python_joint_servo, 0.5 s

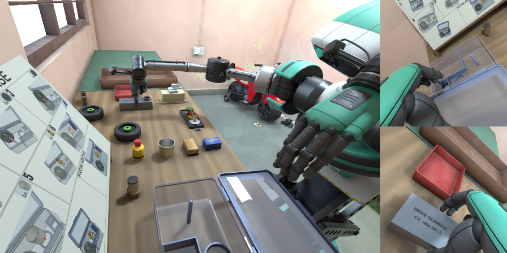R joints 108 57 -88 49 52 -90 88, 607 -631 42, 0 1 -100, -11 -99 -1, 68, tips 15 6 125, 24 88 126, 6 88 125, -10 40 66, -21 39 60. L joints 130 52 -69 131 89 -103 77, 422 115 237, -1 0 -100, -100 0 1, 96, tips 15 12 123, 21 -106 124, 4 -106 125, -13 -107 122, -28 -104 102. Torso joints 111. Base. Camera 737 279 452, -37 -77 -52, -92 39 8
right.servo_j([1.891, 0.997, -1.539, 0.851, 0.911, -1.567, 1.528])
right.gripper.move(0.068)
right.move_thumb(0.015, 0.006, 0.125)
right.move_index(0.024, 0.088, 0.126)
right.move_middle(0.006, 0.088, 0.125)
right.move_ring(-0.010, 0.040, 0.066)
right.move_little(-0.021, 0.039, 0.060)
left.servo_j([2.278, 0.908, -1.206, 2.282, 1.560, -1.799, 1.343])
left.gripper.move(0.096)
left.move_thumb(0.015, 0.012, 0.123)
left.move_index(0.021, -0.106, 0.124)
left.move_middle(0.004, -0.106, 0.125)
left.move_ring(-0.013, -0.107, 0.122)
left.move_little(-0.028, -0.104, 0.102)
torso.move(0.111)
base.move(0.000, 0.000, 0.000)

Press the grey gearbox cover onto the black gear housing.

right.servo_j([1.871, 0.996, -1.536, 0.851, 0.914, -1.551, 1.538])
right.gripper.move(0.060)
right.move_thumb(0.015, 0.010, 0.125)
right.move_index(0.024, 0.084, 0.126)
right.move_middle(0.006, 0.083, 0.125)
